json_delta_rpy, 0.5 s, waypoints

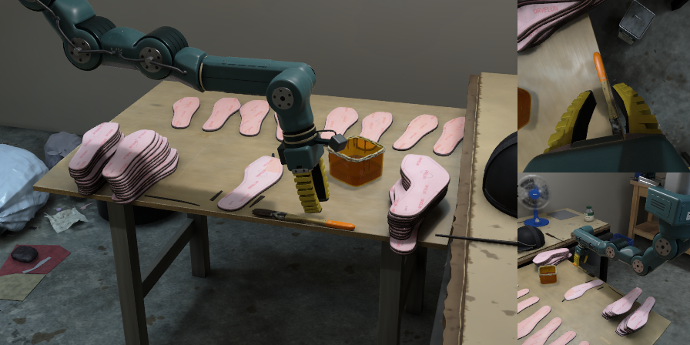R 580 163 644, 22 9 -97, 37 -93 -1, 32. Base. Camera 1444 -905 1404, -62 65 -45, 73 68 -3

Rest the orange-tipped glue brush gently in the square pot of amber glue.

{"arm": {"position": {"x": 0.0, "y": 0.0, "z": -14.5}, "rotation": {"roll": -0.1, "pitch": 0.0, "yaw": -0.1}, "grip": 0.34}, "base": {"forward": 0.2, "left": -0.5, "turn_left": 0.0}}
